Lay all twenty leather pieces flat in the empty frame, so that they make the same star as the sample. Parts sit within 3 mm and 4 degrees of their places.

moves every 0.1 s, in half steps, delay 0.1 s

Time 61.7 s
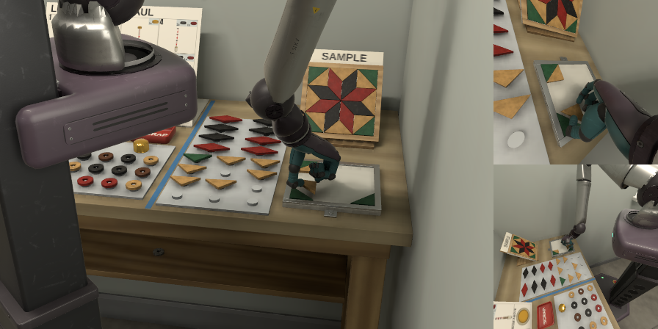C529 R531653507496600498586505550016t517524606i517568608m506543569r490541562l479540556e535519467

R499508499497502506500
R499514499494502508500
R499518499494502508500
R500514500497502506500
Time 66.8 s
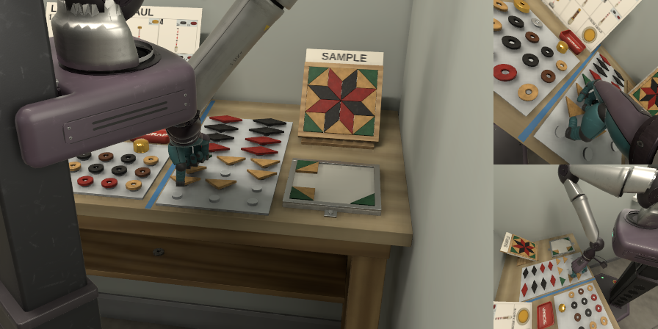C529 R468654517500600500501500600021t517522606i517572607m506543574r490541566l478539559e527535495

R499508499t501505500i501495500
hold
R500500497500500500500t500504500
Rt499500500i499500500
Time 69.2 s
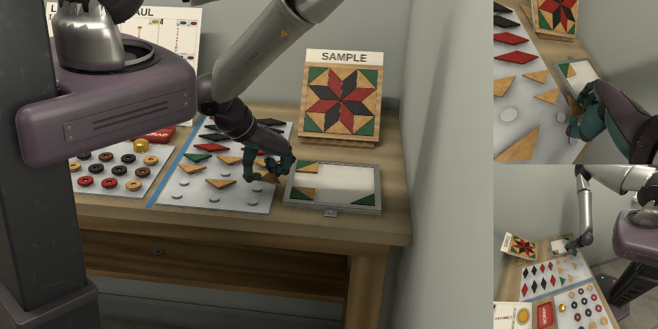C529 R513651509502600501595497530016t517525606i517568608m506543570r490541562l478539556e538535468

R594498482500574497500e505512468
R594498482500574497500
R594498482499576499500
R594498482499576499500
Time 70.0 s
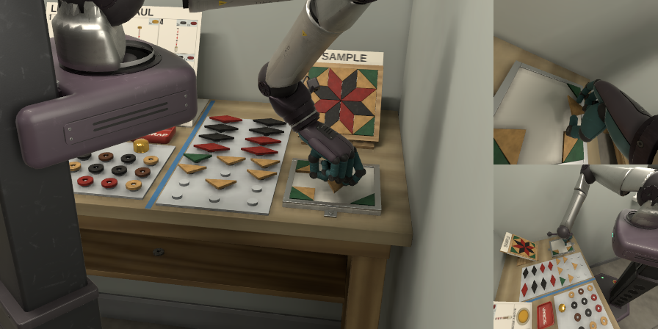C529 R545651504504600497583495445016t517525606i517568608m506543570r490541562l478539556e539540458

R544510491499536499500
R523508495
hold
R501500499501502499500
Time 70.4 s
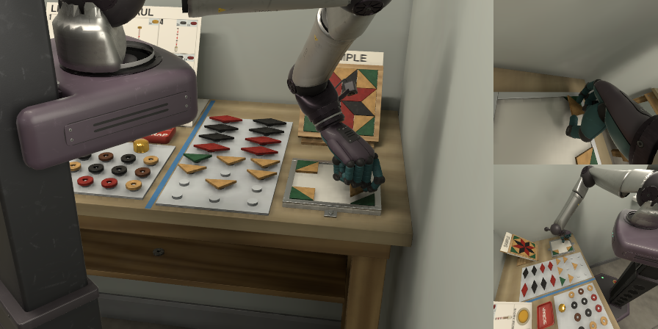C529 R554652502503600495567494426016t517525606i517568608m506543570r490541562l478539556e539543459

hold
hold
hold
R497506500497502497500
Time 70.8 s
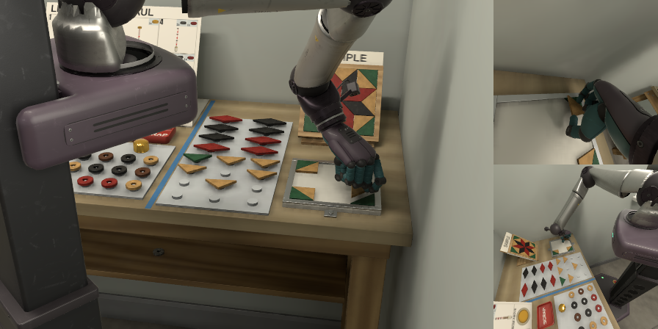C529 R554653502504600496567494426016t517525606i517568608m506543570r490541562l478539556e539543459

R496514501494502494500
R496518501493502496500
R496516501493502496500
R497510500
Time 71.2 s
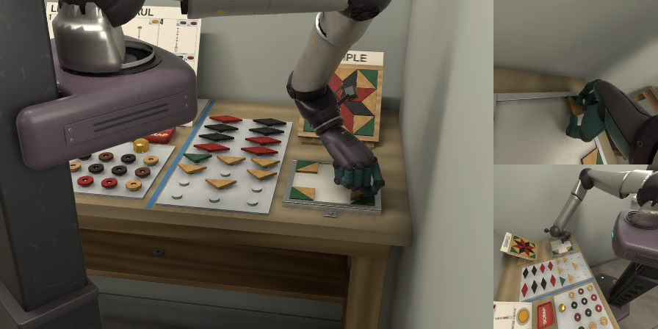C529 R554655503506600493566491425016t517525606i517568608m506543570r490541562l478539556e539545461

R499506499m500500499
Rt500501500i500499500m500500499
Rt500499500i500501500m500500501
Rt500496501i500503500m500500501
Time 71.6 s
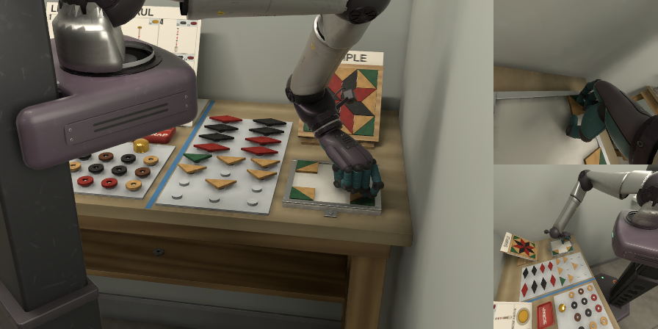C529 R554656503507599491565489425016t517525606i517568608m506543569r490541562l478539556e539547463

Rt500497500
Ri500503500m500500502r500500502l500500501
Rm500500503l500500502
R500500497
R503500494m500500502r500500502l500500502
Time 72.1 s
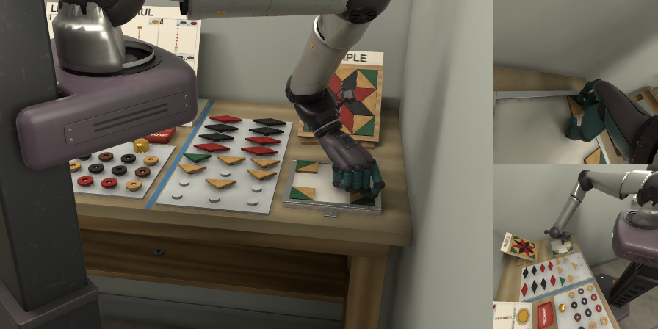C529 R554656503507599491565489425020t517522606i517572608m506543572r491540563l478539557e539547463

R503500492
R503498492l501500501
hold
hold
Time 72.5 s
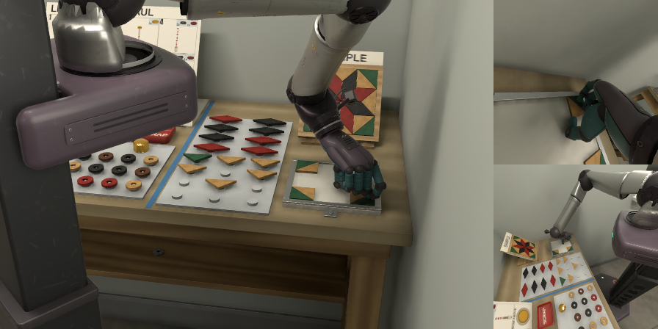C529 R555656502507599491565489425021t517522606i517572608m506543574r491540565l478539559e539547462

hold
R499484499
R494472500
R476466504503508500500
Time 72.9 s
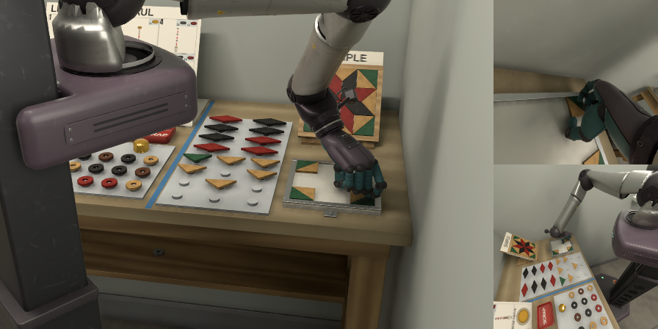C529 R555655502507599491565489425021t517522607i517572608m506543574r491540565l479539559e539546462

R453470509503518500500e500498500
R423480513503530503500
R399490516503540503500r500500501
R385498519504544504500
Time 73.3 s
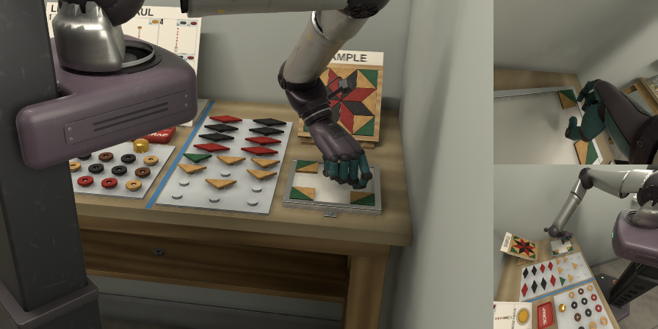C529 R546651503505600492556491418021t517522606i517572608m506543574r491540565l479539559e539545462

R379498519506546503500
R379500519506546503500
R379498519504548502500e490548524
R379500519504548502500e490546521
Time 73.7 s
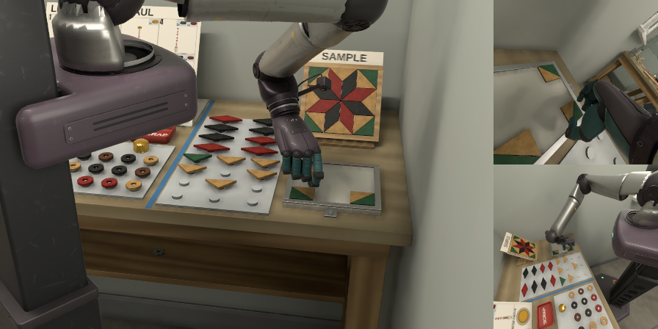C529 R526650507502600495532494406021t517522606i517572608m506543574r491540566l479539559e538551466

R379498519504548502500e488524537
R379498519504546502500e488520537
R379498519504546502500e488520534
R385500516506544503500e488534520
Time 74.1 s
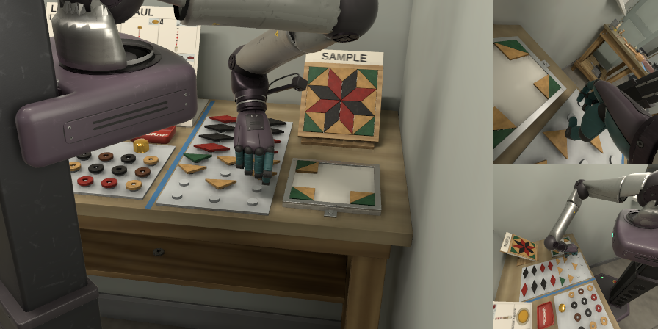C529 R505650510501600497505497400021t517522606i517572608m506543574r491540566l479539559e536556472

R396502513504540502500
R419502511504530502500
R443504507503522500500
R470502504
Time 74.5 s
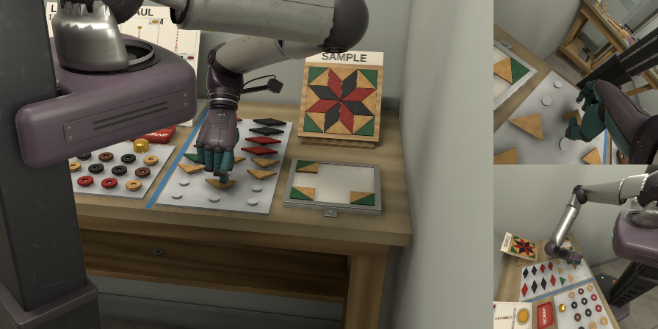C529 R489651513500600499483499401021t517522606i517572608m506543574r491540566l479539559e534562475

hold
R496500498
hold
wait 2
R500510497
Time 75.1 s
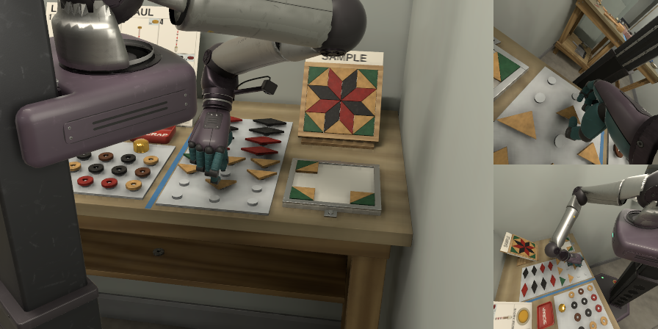C529 R486651514500600500480500402021t517522606i517572608m506543574r491540566l479539559e533563476

R500522497
R500528497
R500524497
R500516497
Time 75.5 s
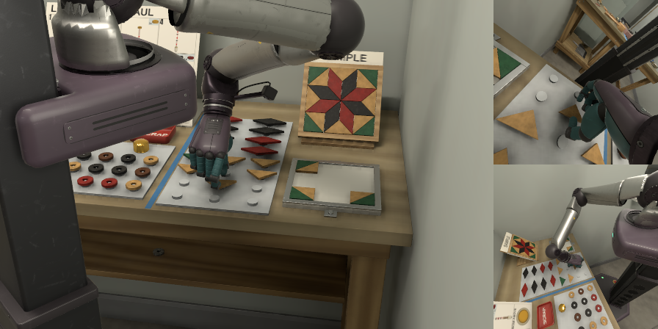C529 R486655514500600500480500402021t517522606i517572608m506543574r491540566l479539559e532565477

Rt500505500i500495500
hold
Ri500495500
Rt500499500i500499500
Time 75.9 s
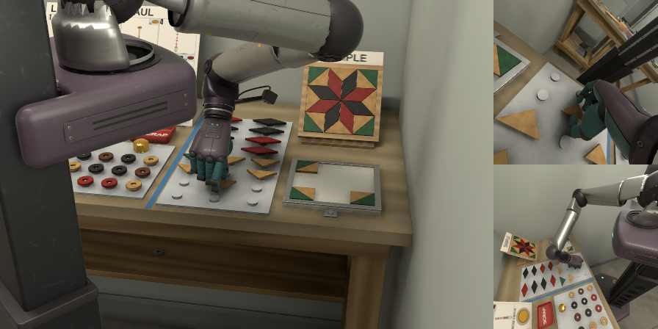C529 R486656513500600500480500402016t517525607i517569608m506543574r491540566l479539559e532565477

Ri500498499m500500499r499500499l500500499
Rt500500499m500500498r499500497l500500498
R499498499t500501499i500497499m500500497l500500497
R499488499r500500497
R501476499m500501498r500501498
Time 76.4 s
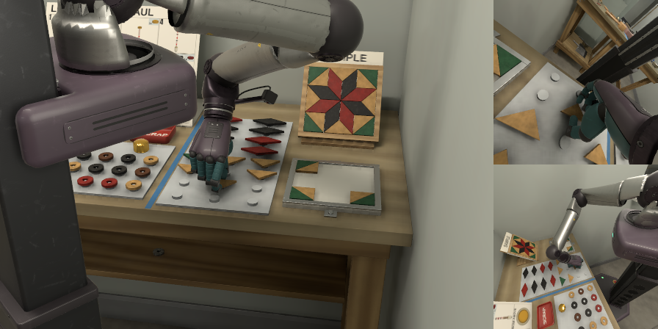C529 R487656513500600500480500402016t517524606i517568608m506543572r490540564l479540558e532565477

R514468500503488500500
R528468501503472500500m500500499e506472503
R548476504503450500500e503466514
R562486507500436500500e502462517
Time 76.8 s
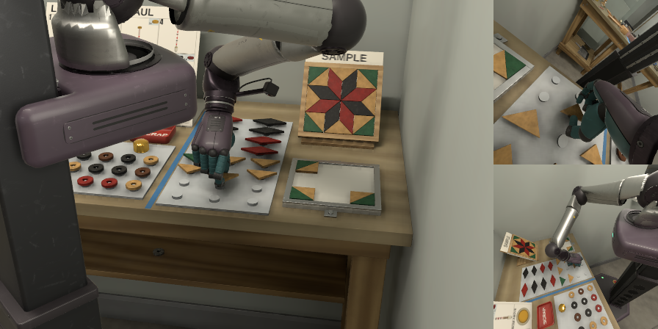C529 R489652514500600501486501401016t517524606i517568608m506544570r490541562l479539556e533562477

R571494507500428500500e501460518
R573498507500424500500
R573498507501424499500
R575498509501422499500
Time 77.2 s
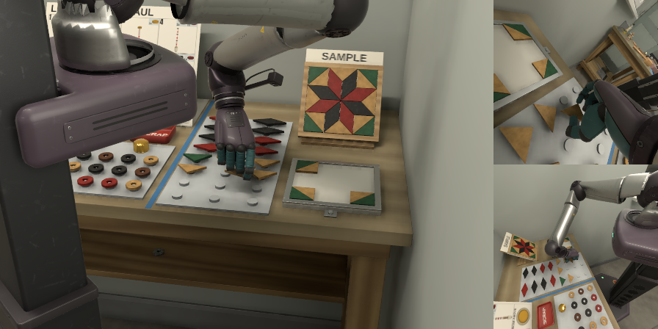C529 R500650515499600501525501403016t517524606i517568608m506543570r490541562l479539556e534555479

R575498509501422499500
R575498509500422500500e507454487
R575498509501424501500
R573498507501424501500
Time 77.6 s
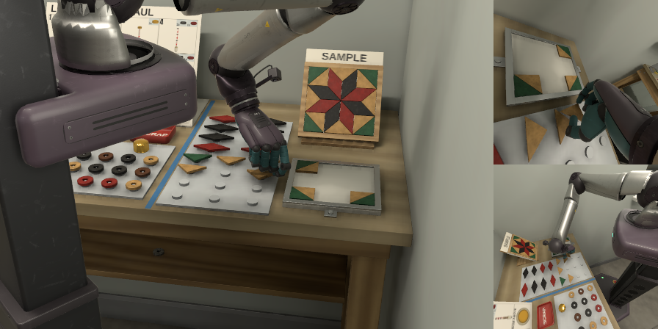C529 R513650517499600501566502425016t517524606i517568608m506543570r490541562l479539556e535547479

R571502507503428500500
R562508507501434499500
R548510504500450500500
R532510502500464500500
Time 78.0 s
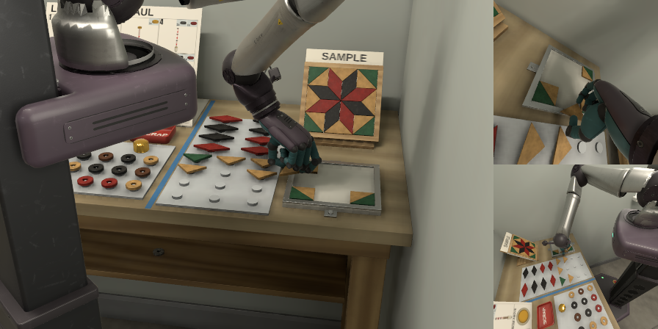C529 R525651519497600501591503459016t517524606i517568608m506543570r490541562l479539556e536539474

R517508500500480500500
hold
hold
hold
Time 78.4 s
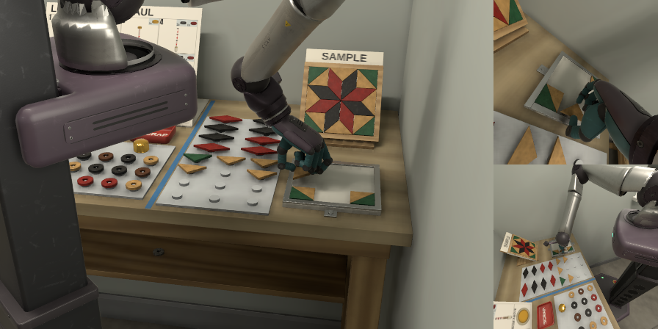C529 R529653519497600500597503474016t517524606i517568608m506543570r490541562l479539556e536537473

R500506497503502500500
R502514496503502503500
R502518496503502503500
R501516499503502503500
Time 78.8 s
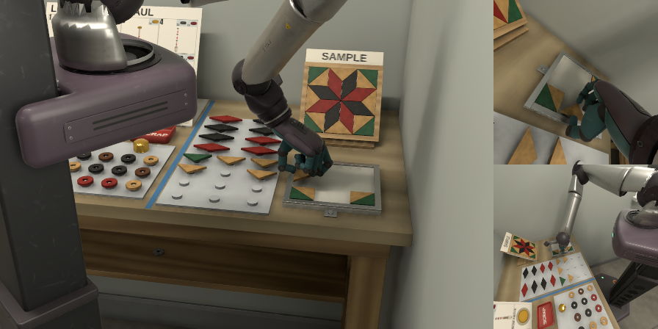C529 R529654519496600501596504473016t517524606i517568608m506543570r490541562l479539556e536537473

R499510499
R499506499t500501500e503510492
Ri500499500
Rt500499500i500501500
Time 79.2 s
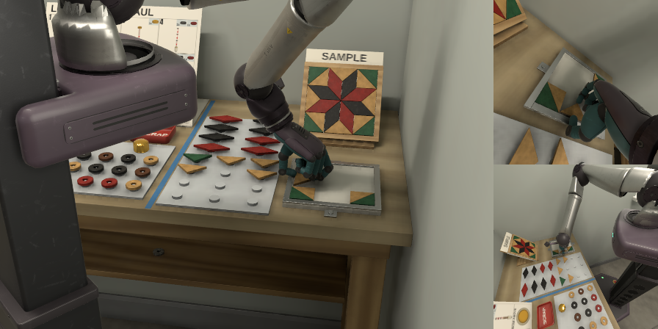C529 R529656519495600502596505473016t517524607i517568608m506543570r490541562l479539556e537539472

Rt500496500i500504500
hold
Rt500499500m500500502r500500502l500500501
Rm500500503l500500502
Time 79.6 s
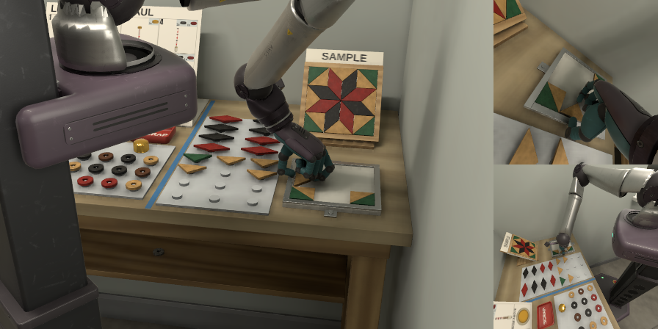C529 R529656519495600502596505473021t517521607i517571608m506543570r490541562l479539556e537540471

R496500498m500500504r500499503
R492500500r500500502l500500502
R490500501r500500502
R490500501r500500501
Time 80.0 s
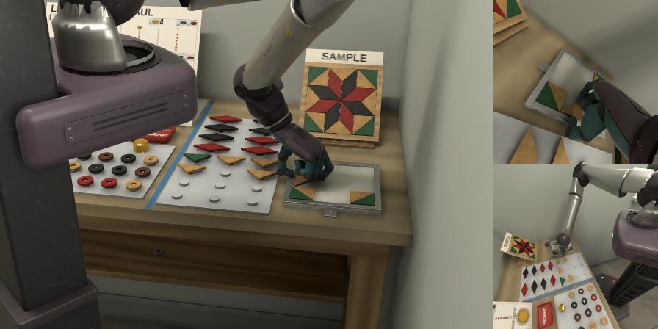C529 R529656519495600502596505473020t517522607i517572608m506543574r490541565l478539559e537540472

hold
hold
hold
R500482497
R500468497500498500500t499499500i499501500
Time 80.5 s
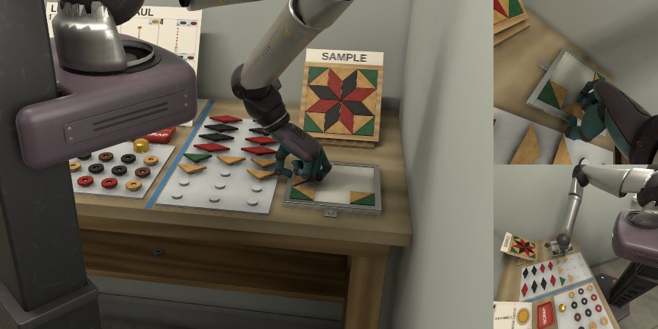C529 R528657520495600502596505473020t517522607i517572608m506543574r490540566l478539559e537540472

R486462500500486500500
R466470505499470499500t500499500
R443482510499452499500
R423492513500436497500e491488528
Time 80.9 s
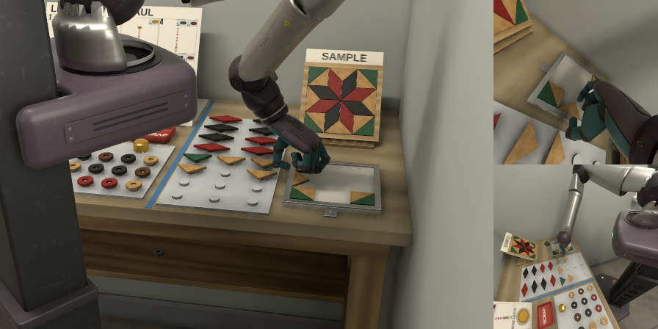C529 R526651520495600502598505480021t516521607i516573608m506543574r490540566l478539559e536536472

R413496514501428499500e491492528
R409498515501424499500e488496534
R409498515501424499500e488496534
R408498516501424499500e485494539
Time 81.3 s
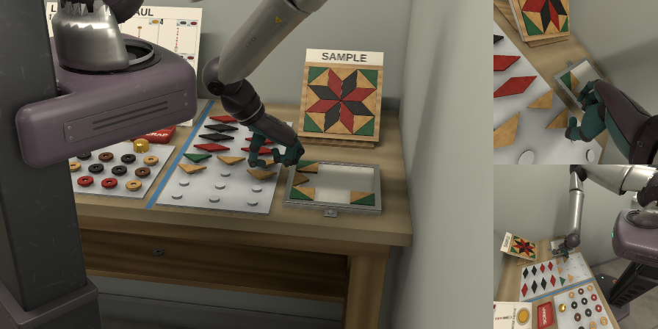C529 R513650522496600500598504519022t517521607i516573608m506543574r490540566l478539559e535534477

R409498515501424499500e485496536
R409500515501424499500e484498538
R408500514501424499500e484498538
R408498514503424500500
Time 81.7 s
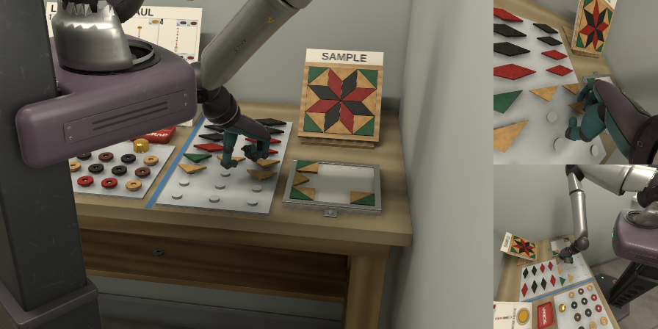C529 R497650525498600499580502560022t517521607i516573608m506543574r490540566l478539559e532533484

R408498514503422500500
R411498514503424500500
R416500514503428500500
R425502511503436500500e482494531
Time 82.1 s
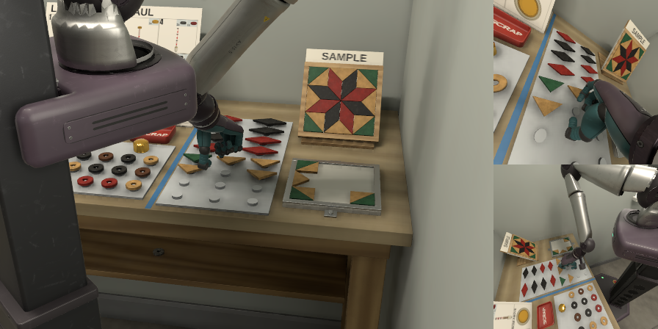C529 R482650528499600499545501589022t517521607i516573608m506543574r490540566l478539559e528532491

R442502509503450500500e485500522
R457502505503464500500e493498515
R476500501e497498508
R490500498500490500500e499500501
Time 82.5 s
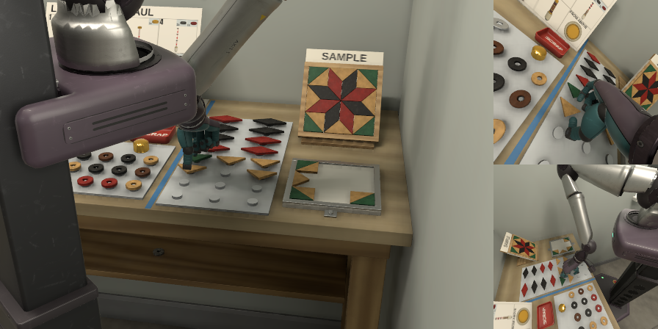C529 R471651530500600500515500599022t517521607i516573608m506543574r490540566l478539559e525531496

Re501498499
hold
hold
hold
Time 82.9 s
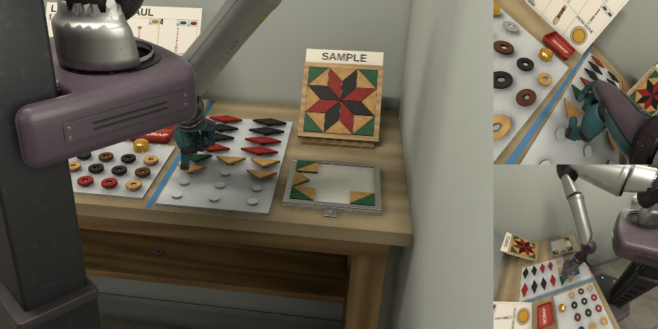C529 R470651530500600500510500599022t517521607i516573608m506543574r490540566l478539559e525531497

R499510499
R499522499
R499528499
R499524499500502500500
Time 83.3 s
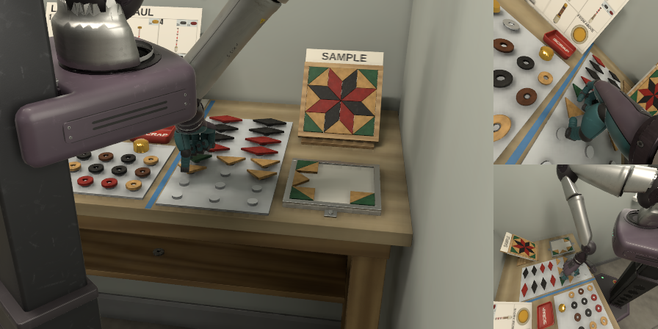C529 R470653530500600500510500599022t517521607i516573608m506543574r490540566l478539559e525533497

R500516497
Rt501505500i501495500
hold
Rt500504500i501495500
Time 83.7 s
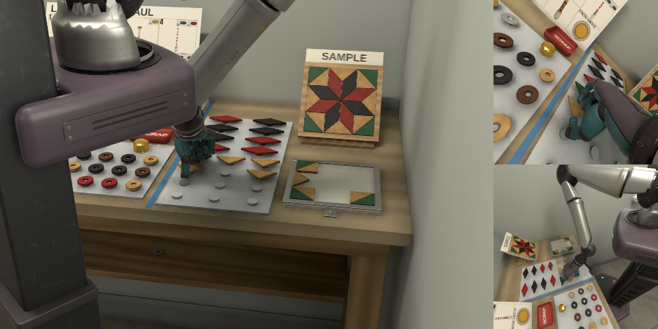C529 R470656530500600500511500599018t517523607i517570608m506543574r490540566l478539559e525536498

R499500499t500502500i500497500
Rt499499499i500498499r500500499
Rm500500498r500500498l501500498
R500498497t500501499i500497499m500500497r500500497
R500488497m500500497r500500497l501500497
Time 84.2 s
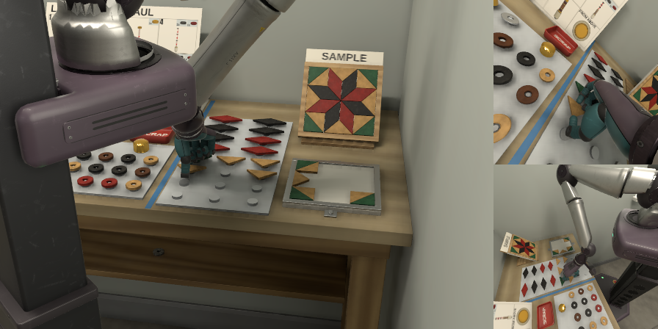C529 R470656530500600500511500599017t517524606i517568608m506543573r490540565l478539559e525536498

R503476497501502499500m500500497
R511468492501514499500
R524468488500532500500r500501499
R541476480500552500500e519500471
